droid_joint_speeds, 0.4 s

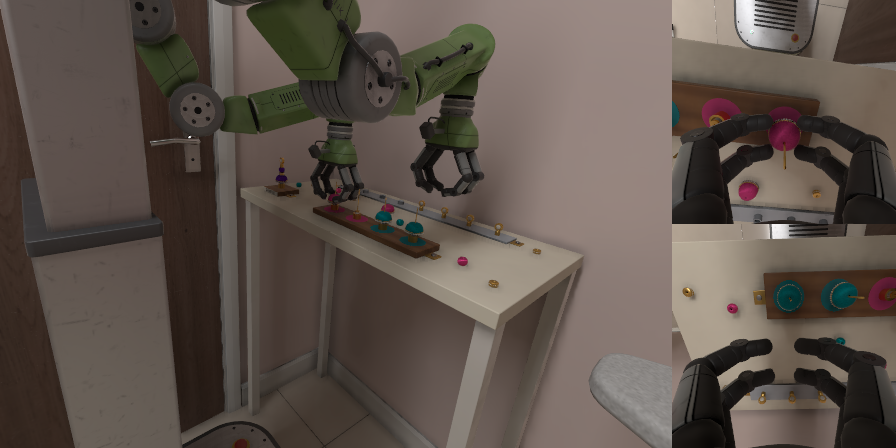R joints -6 -26 68 68 125 141 42, 444 -159 105, 0 0 -100, 1 100 0, 21, tips 19 -18 130, 18 18 131, -18 18 131, -18 -18 131. L joints -19 -20 35 92 128 138 63, 384 91 36, -1 0 -100, -10 99 0, 23, tips 18 20 130, 18 -19 130, -18 -19 130, -18 19 131. Torso joints 835. Base. Camera -159 -523 257, 63 70 -32, 76 -65 7

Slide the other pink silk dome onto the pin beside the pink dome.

[0.00, 0.00, 0.00, 0.00, 0.00, 0.00, 0.00, 0.83, 0.000, 0.000, 0.000, 0.000, 0.000, 0.000, 0.000, 0.000, 0.000, 0.000, 0.000, 0.000, 0.01, -0.09, 0.43, -0.11, -0.39, 0.50, -0.40, 0.78, 0.000, 0.001, 0.003, 0.000, 0.000, 0.000, 0.000, 0.000, 0.000, 0.000, 0.000, 0.000, 0.000, 0.000, 0.000, 0.000]
